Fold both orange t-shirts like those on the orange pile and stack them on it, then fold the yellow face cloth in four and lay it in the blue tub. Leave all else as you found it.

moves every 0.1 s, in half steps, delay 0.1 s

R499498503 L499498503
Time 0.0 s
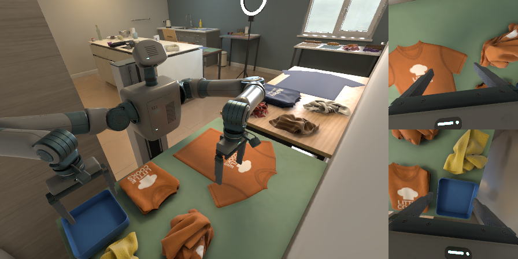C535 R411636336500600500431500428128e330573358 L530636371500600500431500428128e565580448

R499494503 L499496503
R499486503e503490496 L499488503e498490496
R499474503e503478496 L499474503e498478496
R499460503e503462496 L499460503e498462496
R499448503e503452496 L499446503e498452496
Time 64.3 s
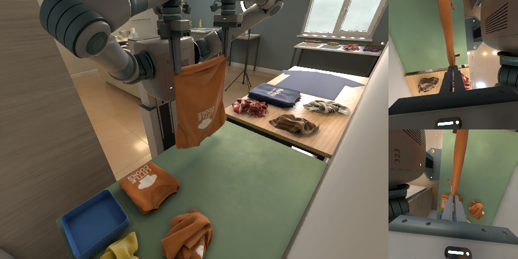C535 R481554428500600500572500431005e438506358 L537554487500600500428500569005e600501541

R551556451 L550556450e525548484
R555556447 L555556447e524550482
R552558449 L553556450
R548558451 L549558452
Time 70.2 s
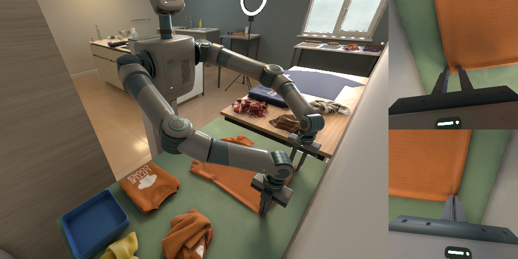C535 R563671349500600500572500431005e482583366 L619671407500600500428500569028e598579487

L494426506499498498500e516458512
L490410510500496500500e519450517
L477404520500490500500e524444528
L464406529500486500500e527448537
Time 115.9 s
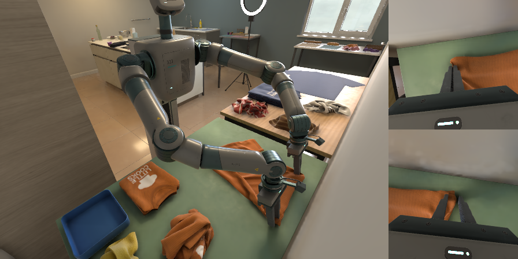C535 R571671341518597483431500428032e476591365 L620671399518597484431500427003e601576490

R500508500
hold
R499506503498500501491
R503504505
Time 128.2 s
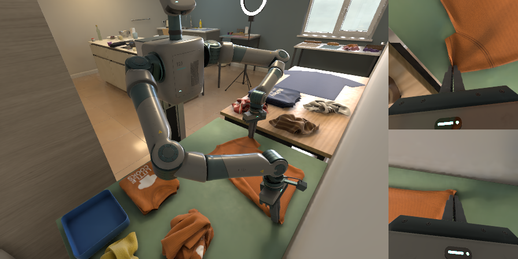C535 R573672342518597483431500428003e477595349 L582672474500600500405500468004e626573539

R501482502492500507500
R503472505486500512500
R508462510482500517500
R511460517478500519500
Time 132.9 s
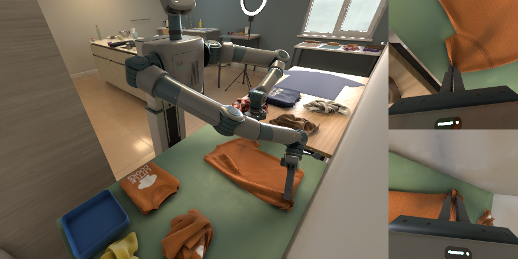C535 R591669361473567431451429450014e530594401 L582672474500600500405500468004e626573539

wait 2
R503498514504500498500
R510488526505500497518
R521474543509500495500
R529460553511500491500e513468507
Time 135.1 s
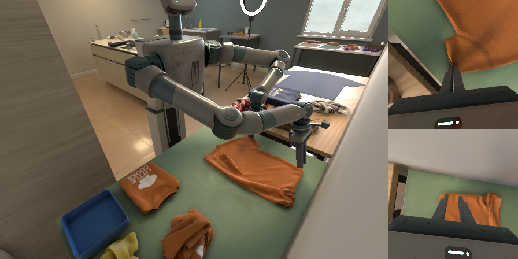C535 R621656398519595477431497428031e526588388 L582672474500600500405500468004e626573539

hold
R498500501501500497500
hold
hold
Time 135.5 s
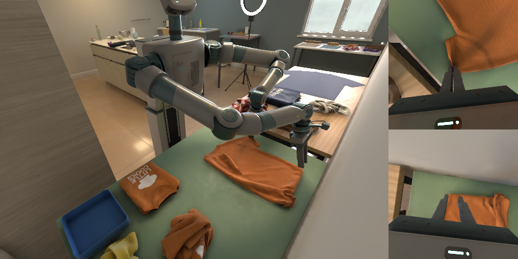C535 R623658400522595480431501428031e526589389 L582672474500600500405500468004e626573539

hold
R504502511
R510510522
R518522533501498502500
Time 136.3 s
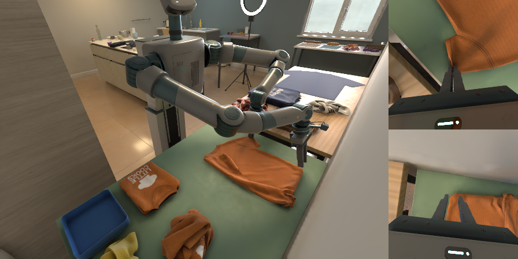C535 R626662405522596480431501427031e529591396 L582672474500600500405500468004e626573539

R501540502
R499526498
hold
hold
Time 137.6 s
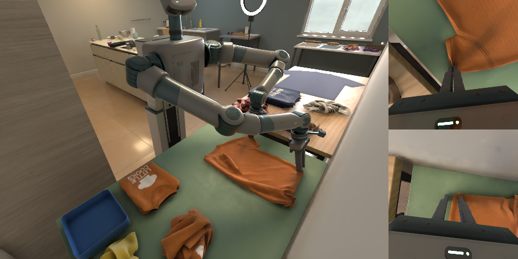C535 R627671406521596480431500427031e530594402 L582672474500600500405500468004e626573539

R494498497
R493498495502500499492
R489500492
R489500492500500500493
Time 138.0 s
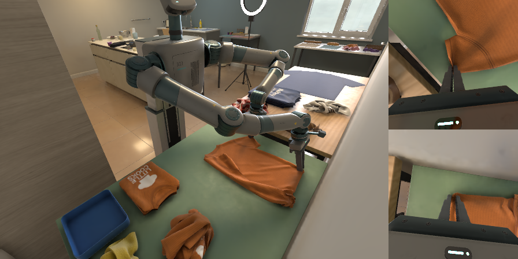C535 R627671405522596480431500427014e530594401 L582672474500600500405500468004e626573539

R489500492500500500493
R492502493500500500495
hold
hold
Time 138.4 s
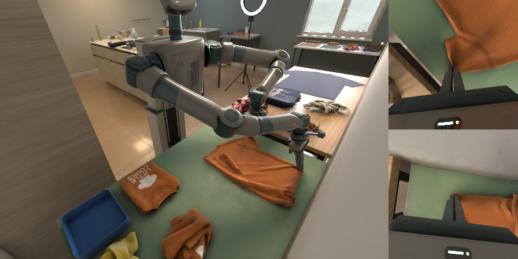C535 R626671404522596480432500427002e529595400 L582672474500600500405500468004e626573539

hold
R495496496502500499500 L497484499501496497500
R494490497504500498500 L494470497501494497500
R493482495506500494500 L492450493502490495500
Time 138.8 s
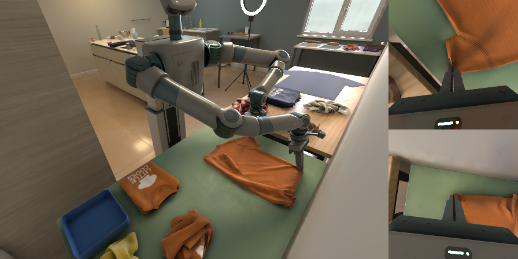C535 R626671404522596481432501427002e528595399 L582671474500600500405500468004e626573539

R493474495510500492500 L487438489502486495500
R492468493511500491500 L485432485503484494500
R491468491511500491500 L481430483503482494500
R489470492511500491500 L478434480503482494500
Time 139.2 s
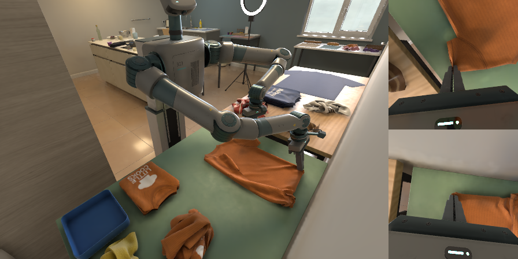C535 R625668403525596485432507427002e526596394 L581662472503600501408503461004e626570537

R488472491510500490500 L477436479502482492500e505472447
R487472489510500490500 L472440474502484492500e505472438
R486474487509500491500 L469442469502484492500e503468427
R482476485510500492500 L465444465503484494500e498474419
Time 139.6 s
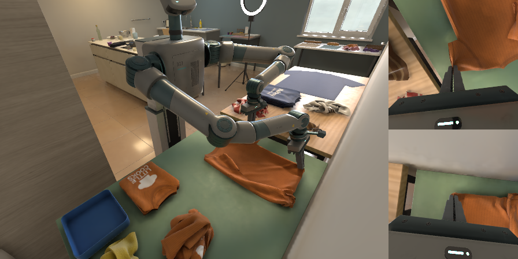C535 R624664401530595490432514428002e521596387 L577652468507600503412507452004e627565529

R481476483510500492500 L460448460503484494500e496474411
R480478481511500491500 L458450457503484494500
R480478481511500491500 L455456456503486494500
R479482482511500491500 L454462454503486494500
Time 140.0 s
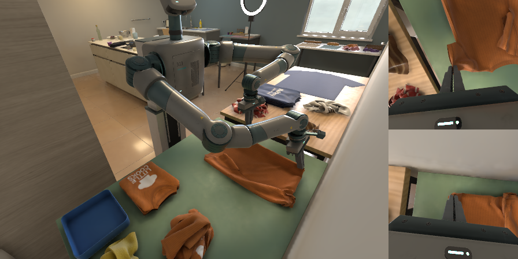C535 R621660399534594495433521429002e516597381 L572644462510599505417511445004e627561515

R478484480510500492500 L454466454503486494500
R478486480510500492500 L453470453502484495500
R477486479510500492500 L451470452502484495500
R479486478510500492500 L449474448502484495500
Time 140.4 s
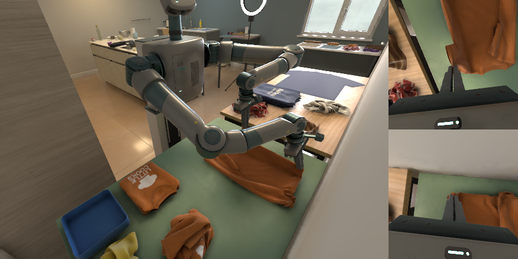C535 R618658396538592500434528430002e510599375 L565639455513599507423515438004e624558499

R477488479510498492500 L448478447503486494500
R476492477510500492500e463508470 L448484447503486494500
R477494479510500492500e461508471 L448488447502486492500
R476498477510500492500 L449494448501484493500
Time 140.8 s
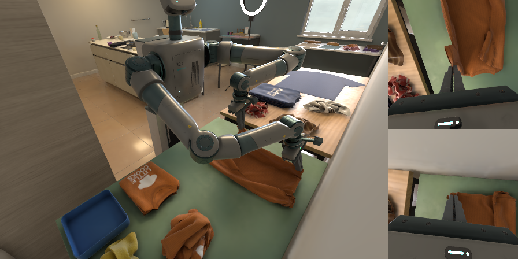C535 R615657392542591505435534432002e504601370 L557636446515598510428518433004e619557484

R477498479509498491500 L449500448501484493500
R477500479510498492500 L449504448502484495500
R477500479510500490500 L448508447502486495500
R477502479511500491500 L448510447502486495500
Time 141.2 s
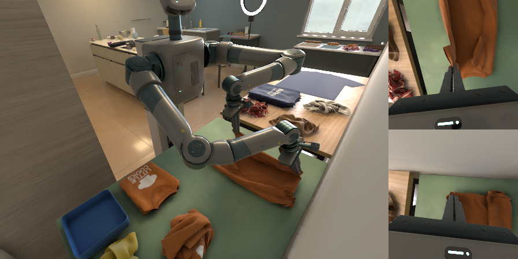C535 R611657388546588510437540433002e498603365 L549636438518597513435522427004e611557470

R477504479511500491500 L449512448502486495500
R478504480510500492500 L451516452502484495500
R479504479510500492500 L453520453501484493500
R480508481509500491500 L454528454501484493500
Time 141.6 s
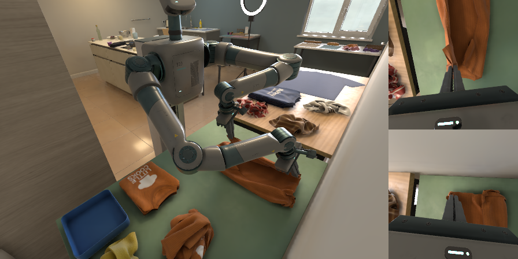C535 R608658385550585515439547436002e491605362 L541638429520597516442525422003e603559458

R479512479510500490500 L456534453501484493500e444518444
R480514481510500490500 L457540455501484493500e444524449
R481518483511500491500 L459546459501482493500
R483518486511500491500 L465550465501482493500
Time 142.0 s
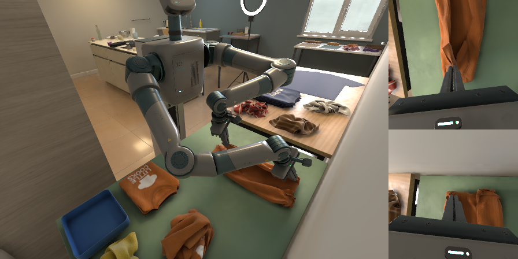C535 R605660381554582520442553439002e485609360 L534644422522596519451528418003e593562449

R487520489511500491500 L470552471501482493500
R489522492510500490500 L476556477501484493500
R492522493510500490500 L478558480501482493500
R491526496510500490500 L481564483502482492500
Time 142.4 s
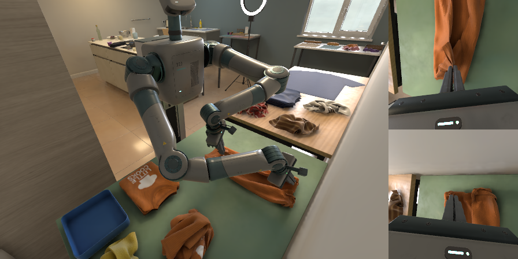C535 R603663379558578525444560442002e479612360 L530652417524594523460531414003e585568443

R493526495511500491500 L485566485502482492495
R494524497510500492500 L490562490502486495500
R496520497508500493500 L493552495500488496500
L496532497
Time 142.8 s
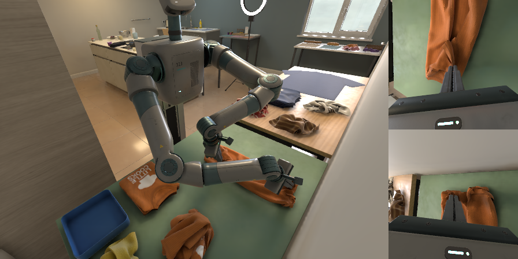C535 R602668378561573529447565446002e475616361 L527663414526593527470534411002e579576440

hold
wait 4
R500498504
R503498505 L500498504
R504498507
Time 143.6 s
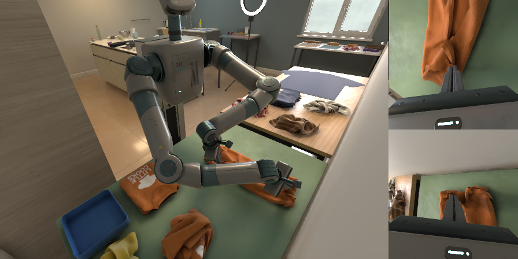C535 R602669378562572530448567447002e474618362 L527666414526593527472534410002e577579440

hold
hold
hold
R499490503496500502500 L503482505499504503500
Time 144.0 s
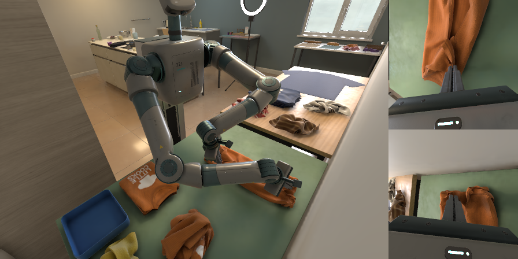C535 R602669378562572530448567447002e475618362 L527666414526593527472534410002e578579440

R502482504494500506500 L508464510498510505500
R505470509489500509500 L514440517498516508500
R509464513484500513500e536462491 L521428525498522508500e547446522
R512464518483500514500e544458492 L527424533496524509500
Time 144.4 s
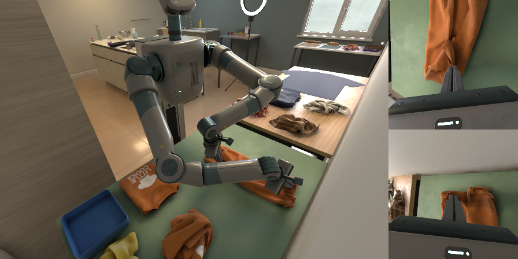C535 R602667378561574528447564445002e476616361 L528662415525594525468532411002e580576441

R515464519483500514500 L536428540496526509500
R517470523484500513500 L543436549497524511500
R522472527484500513500 L552444556499522510500
R525478529484500513500 L555454563499522510500
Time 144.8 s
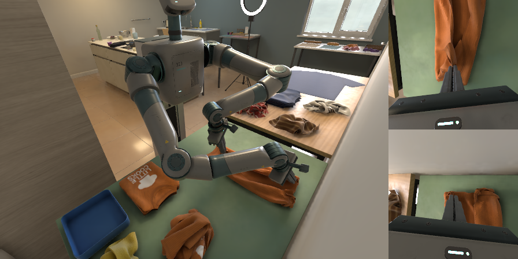C535 R605662381555581521443555439002e483610360 L533650420523595519454528416002e590567446

R526480531486500512500 L557464567498522508500
R526486531486502512500 L561472569498522508500
R526488531485500510500 L561478569498520508500
R526490531485502510500 L564484570498518508500
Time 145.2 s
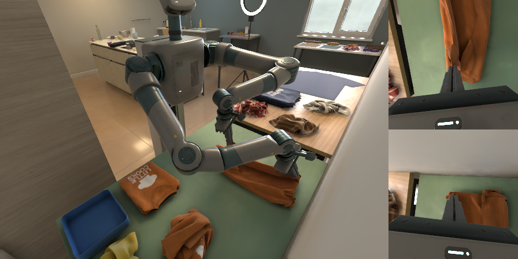C535 R609659385549586515439546435002e491606363 L542644430520597515443524422002e602562458

R526492531485500510500 L562488571498518508500
R526494531488500511500 L562494571498518508500e565484606
R526498531488500511500 L562498571498520508500
R525500532487500509500 L562506571498520508500
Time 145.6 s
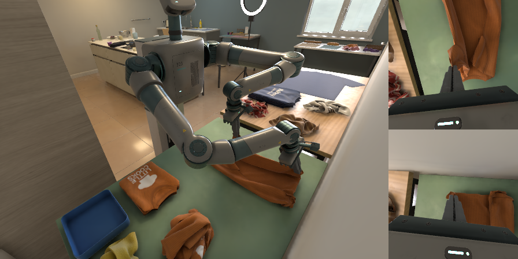C535 R613658390544589508436537433002e500602367 L552642441517598511434520428002e613560473

R525502532487500509500 L561512569499520507500
R524506530487502509500 L561518569498518505500
R525508529487502509500 L560524567497518506500
R524512528487502509500 L557528567498520508500
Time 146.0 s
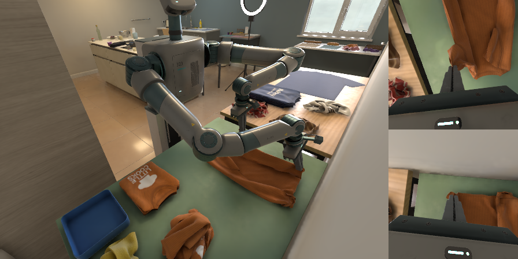C535 R618658395539592502435529430002e508600373 L562644452513599508426516435002e622560492

R524512528487500509500 L556534565498520508500
R522516527485500510500 L554540561498522508500
R519520526486500512500 L552548558496522509500
R517524523486500512500 L545556553496522509500e505520613
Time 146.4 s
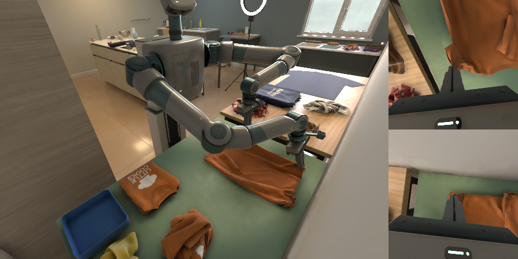C535 R622661400534594495433521429002e516597381 L572649462510599506418511443002e627562513

R515526519484500513500 L539562547496522509500e500522600
R513530516483500511500 L533570539496524509500e496526584
R509530513482500512500 L527574533496524509500e495528574
R506530511483500511500 L520570523496522509500e494528556
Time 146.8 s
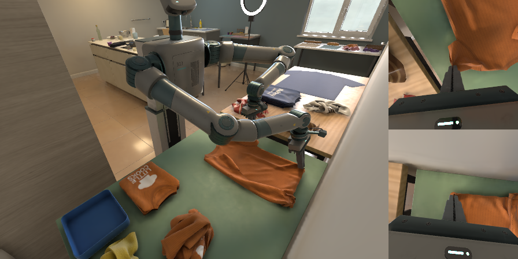C535 R625665403527595488432510428002e524595391 L579659470504600503412505454002e627566530

R504524507487500509500 L514560517497518506500e495522537
R500516504 L507540508497512504500
hold
hold
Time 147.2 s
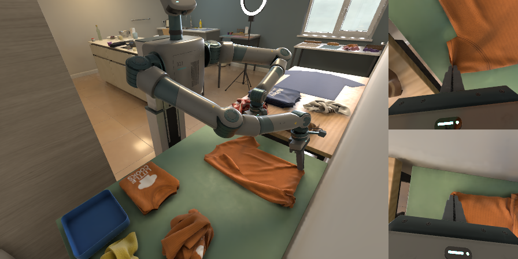C535 R626670404521596480431500427002e529594399 L582669473500600501407500464002e626570537

hold
hold
hold
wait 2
R495498498 L496498497
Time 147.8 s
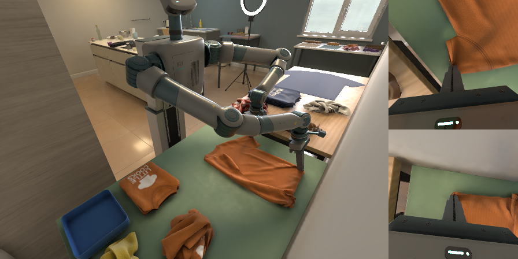C535 R626671404521596480431500427002e529595400 L582670473500600500407500464002e626570537

hold
R494498497
hold
hold
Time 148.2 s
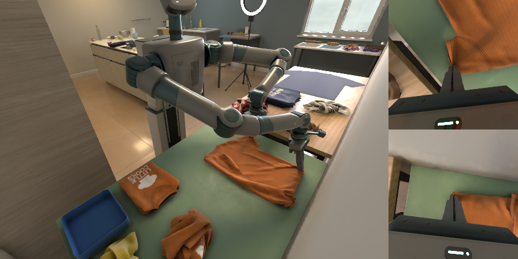C535 R626671404521596480431500427002e529595400 L582670473500600500407500464002e626570537

hold
hold
R496490500504500498500 L494484497503498496500
R495484498508502493500 L491470491507496492500
R492476493514502488500 L484452484511494487500
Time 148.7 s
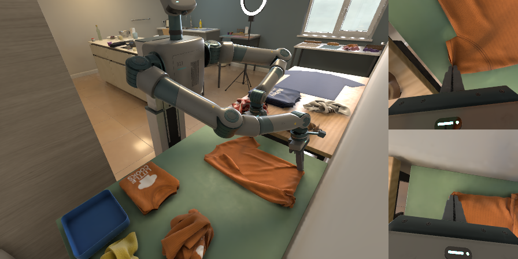C535 R626670404522596480431501427002e528595399 L582669473501600501407501464002e626570536

R488472491518502483500 L479444478516490484500
R486472487520500482500e455512431 L472448474517486481500
R484474488520500482500 L471454473516484480500
R483476486520500482500 L468464472514482481500
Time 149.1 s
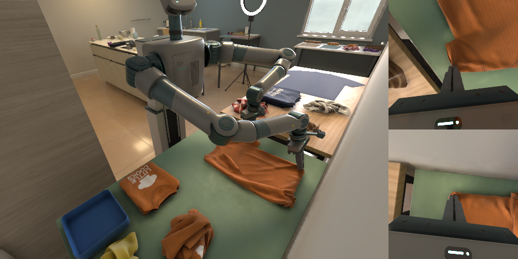C535 R624666402530595489431513429002e523597390 L579662469509599509410512459002e627568524

R483480486521500484500 L470470471514480481500
R482484485523500483500 L466476468513478482500
R481486483523498483500 L464480463513478482500e474498382
R480490481520498482500 L460486460511480483500
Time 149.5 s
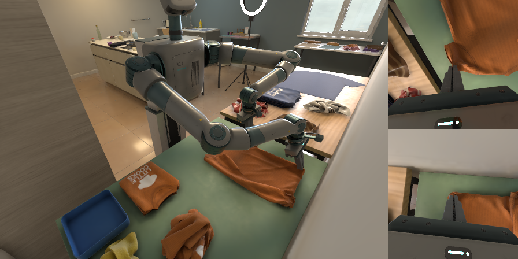C535 R622664400538592499433527431002e515600381 L574657465518597518416524451002e625567506

R479490482519498485500 L455490456507480484500
R479494482517500486500 L451492452504480486500
R479492482517500486500 L446494448502480487500
R478494480517500486500 L441494443502480487500
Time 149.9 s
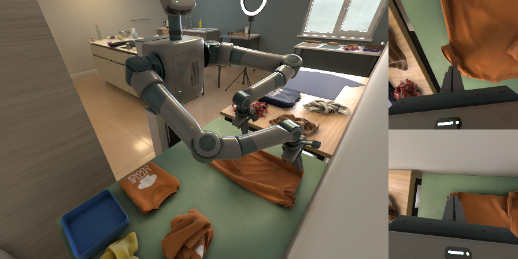C535 R619662397546589509436540434002e506604374 L568656457523594524425533443002e620568488

R477494479517498486500 L439496440502480487500
R476494477516498487500 L440496442502482487500
R476496477516498487500 L440498442500480488500e441508409
R477498479516500487500 L441498443499480489500e442484411
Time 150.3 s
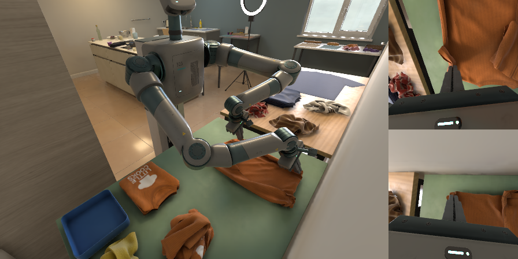C535 R616662394552584517440550438002e498608369 L559655448527592528434539436002e611571473

R477500479516500487500 L444500444496480489500e438476413
R476502477516500487500 L444502444494480489500e441480423
R478502476516498487500 L445504446495478491500e444498435
R476504477516498487500 L445504446495478491500
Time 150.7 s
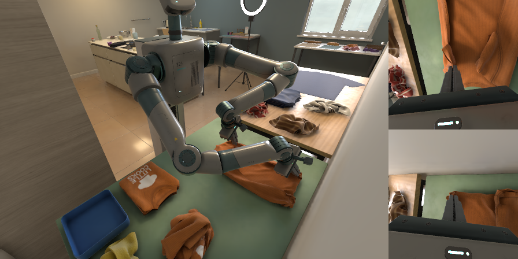C535 R612662390558578524444559442002e490612366 L550655439530591530444542429002e602569458

R478504476516498487500 L445506446495480491500
R476506477514500488500 L445510446495480491500
R476508477512500489500 L446514448493482492500
R476512477510500490500 L446518448493482492500
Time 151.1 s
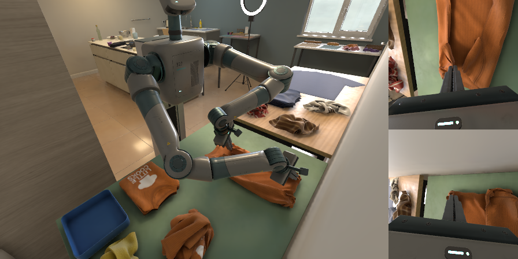C535 R609663386562572531449567447002e482615364 L541657430530590532455543422002e592570449

R477514479510500490500 L450522450493484495500
R480514481509500491500 L455520456493486495500
R482512485507500492500 L465518465494488497500
L477512479
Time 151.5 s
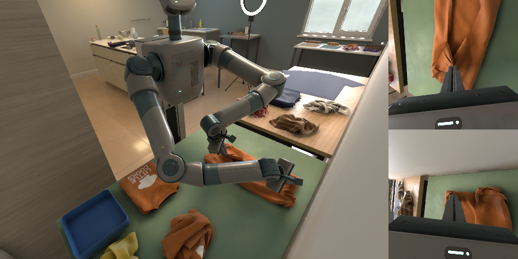C535 R605666382566567535452573451002e476619363 L533660422530590532463542417002e583574442

hold
R498500501
hold
hold
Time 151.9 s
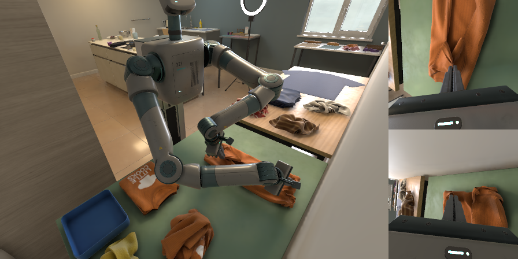C535 R604666381567565535454574452002e474620363 L531661420530590531466541415002e580576440

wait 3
R501498506 L502498504
hold
hold
L500498504
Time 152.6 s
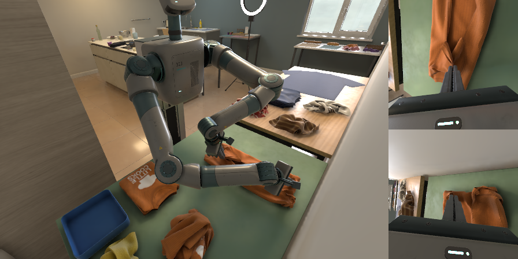C535 R605667381567565535454574452002e474620364 L531661420530590531466541415002e580576441

hold
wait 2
L497502499502500499500
R498500501 L494506497503498496500
R496502497 L487510493504498495500
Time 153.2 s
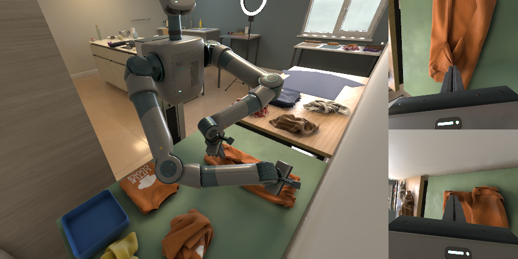C535 R605667382567565535454574451002e474620364 L531661420530590531466541416002e580576441

R495502496 L482512492504498495500
R495502496 L479514491504500495500
R494502497 L481514490504500495500
R495502498 L484514491504500495500
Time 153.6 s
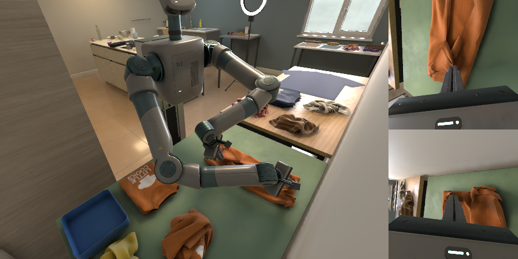C535 R604667381567565535454574452002e474620364 L529663418532588534468544416002e576577438

R496502497 L486510492504500495500
R497500499 L491506496
hold
hold
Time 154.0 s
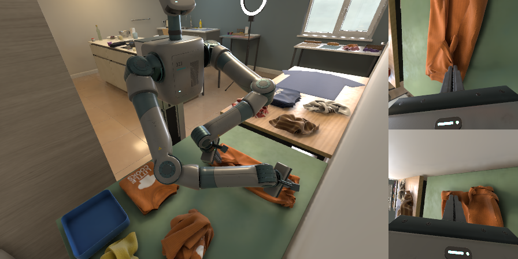C535 R603668380567565535454574452002e473621363 L527666417534587537469547418002e571579436

hold
hold
R499498503500500500512 L499498503500500500513
hold
hold
